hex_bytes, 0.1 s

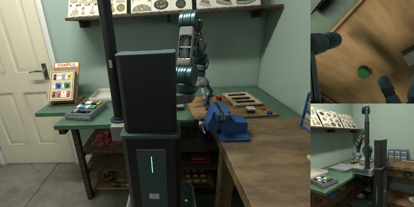R 268 470 1210, 0 100 0, 100 0 5, 90, tips 0 -55 158, 124 0 138, 0 54 157, -123 0 139. Base. Camera 539, -2 37 93, 100 6 0

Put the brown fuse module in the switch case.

80580978880080080078680082D8008008008008007CD802800800800800800800
